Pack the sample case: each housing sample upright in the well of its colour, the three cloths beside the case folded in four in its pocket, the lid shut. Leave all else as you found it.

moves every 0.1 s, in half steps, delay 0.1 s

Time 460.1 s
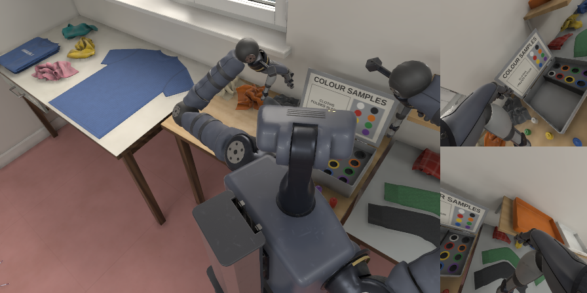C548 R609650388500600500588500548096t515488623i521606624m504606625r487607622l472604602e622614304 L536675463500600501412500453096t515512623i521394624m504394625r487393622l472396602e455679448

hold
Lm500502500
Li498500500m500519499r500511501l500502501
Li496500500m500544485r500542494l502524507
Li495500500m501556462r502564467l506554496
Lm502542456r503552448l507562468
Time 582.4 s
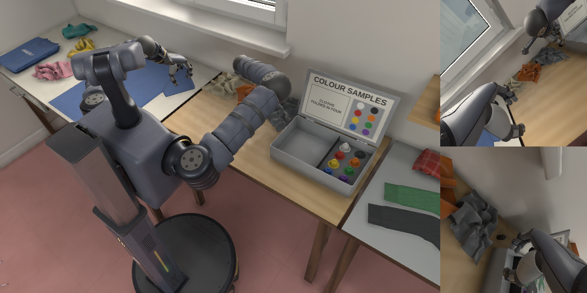C548 R542715496524584452589501545040t515519624i524575625m506575625r490540566l479539559e530646432 L445685509500600500426500433049t515485625i524421626m506421626r490460566l478461560e360667526

R556532546491512494500
R562534531
R565536522
R564534512
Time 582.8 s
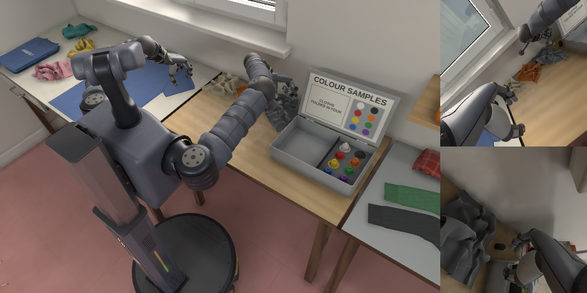C548 R554721505522581445592500538040t515519624i524574625m506575625r490540566l479539559e520657443 L445685509500600500426500433049t515485625i524421626m506421626r490460566l478461560e360667526

R557530508
R542522502
R525514500
R513506498
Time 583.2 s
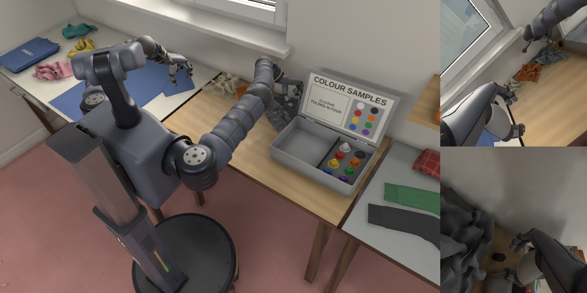C548 R564727506522581446592500539040t515519624i524574625m506575625r490540566l479539559e518666445 L445685509500600500426500433049t515485625i524421626m506421626r490460566l478461560e360667526

hold
hold
hold
R504502501
R508506500
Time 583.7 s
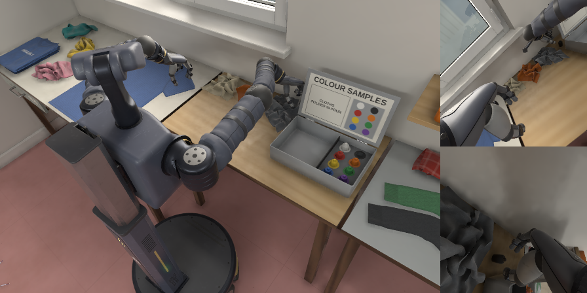C548 R565728506523581446592500539040t515519624i524574625m506575625r490540566l479539559e518666445 L445685509500600500426500433049t515485625i524421626m506421626r490460566l478461560e360667526

R514512497
R520516494
R523522488
R521526484
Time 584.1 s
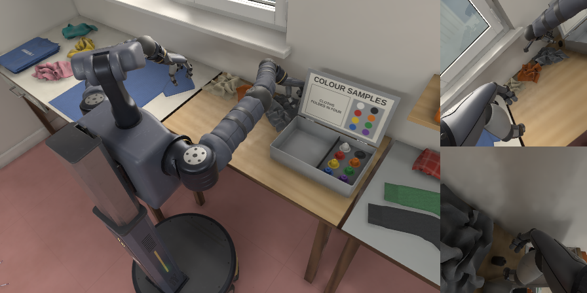C548 R569730505523581446592500539040t515519624i524574625m506575625r490540566l479539559e518669445 L445685509500600500426500433049t515485625i524421626m506421626r490460566l478461560e360667526

R515528481
R513530479
R510532479
R510530479
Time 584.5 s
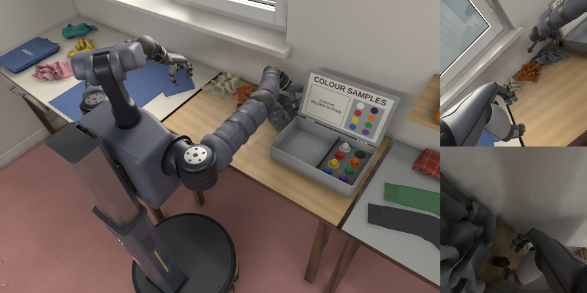C548 R572736502523581446592500539040t515519624i524574625m506575625r490540566l479539559e521671443 L445685509500600500426500433049t515485625i524421626m506421626r490460566l478461560e360667526

R507528482
R507524484
R504518490
R503510494
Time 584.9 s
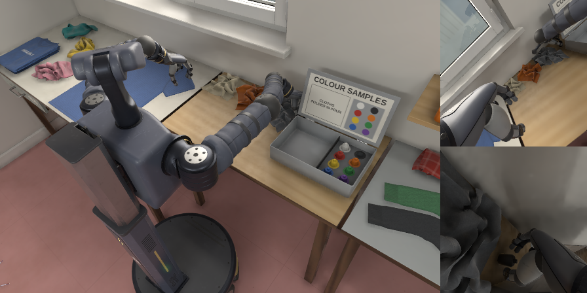C548 R574742498523581446592500539040t515519624i524574625m506575625r490540566l479539559e524673440 L445685509500600500426500433049t515485625i524421626m506421626r490460566l478461560e360667526

R501504496
hold
hold
Rt500504500i500496500m500496500
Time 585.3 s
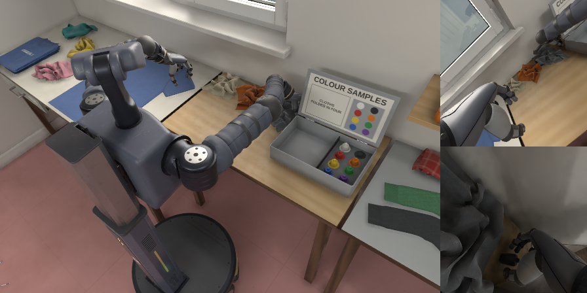C548 R574743497523581446592500539040t515519624i524574625m506575625r490540566l479539559e525673439 L445685509500600500426500433049t515485625i524421626m506421626r490460566l478461560e360667526

Rt500505500i500495500m500495500
Rt500505500i500495500m500495500
Rt500505500i500495500m500495500
Rt500504500i500495500m500495500
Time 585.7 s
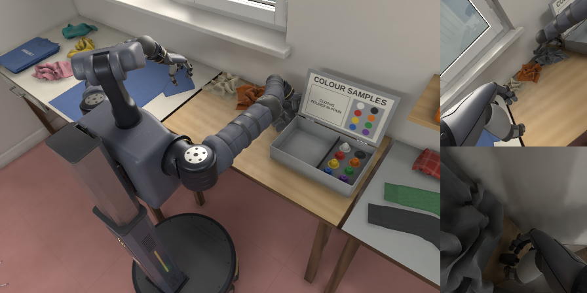C548 R574743497523581446592500539031t515524625i524570625m506570625r490540566l479539559e525673439 L445685509500600500426500433049t515485625i524421626m506421626r490460566l478461560e360667526

Rt500504500i500495500m500495500
Rt500505500i500495500m500495500
Rt500502500i500499500m500495500
Rt500500499m500495500
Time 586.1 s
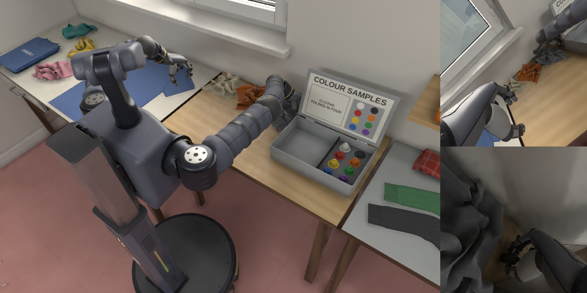C548 R574743497523581446592500539022t515527625i524565626m506564625r490540566l479539559e525673439 L445685509500600500426500433049t515485625i524421626m506421626r490460566l478461560e360667526

Rt500504499i499497499m500499499
Rt500509498i499495499m500498499r500500498l500501499
Rr500500497l500500497
Rt501510498i500495499m500497499l501500497
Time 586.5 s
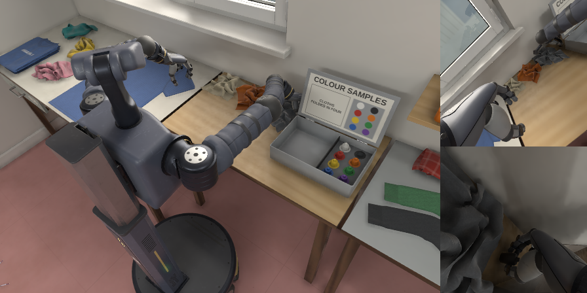C548 R574743497523581446592500539021t515528624i524564626m506563625r490540566l479539559e525673439 L445685509500600500426500433049t515485625i524421626m506421626r490460566l478461560e360667526

Rm500496498r500500497l501500497
Rr500500497
Rr500500497l500500498
Rr500500497l500500498
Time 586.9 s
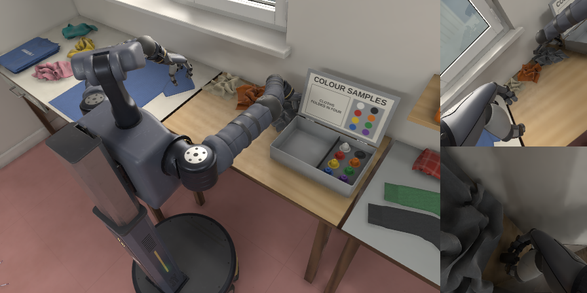C548 R574743497523581446592500539020t515528624i524564626m506562625r490540562l479539556e525673439 L445685509500600500426500433049t515485625i524421626m506421626r490460566l478461560e360667526

hold
R497494503r500501497l500501498
R496484507
R493468516
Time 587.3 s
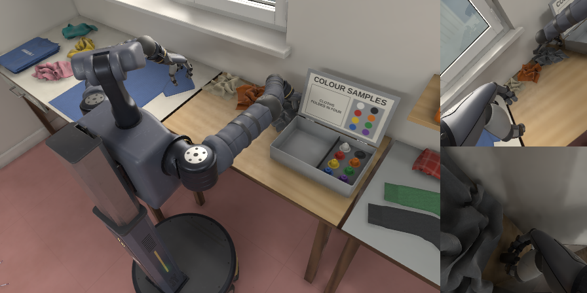C548 R574742497523581446592500539020t515528624i524564626m506562625r490540559l479540553e525673439 L445685509500600500426500433049t515485625i524421626m506421626r490460566l478461560e360667526

R487456524
R479448533m500497499r499501499l500501499
R471444536
R458446526
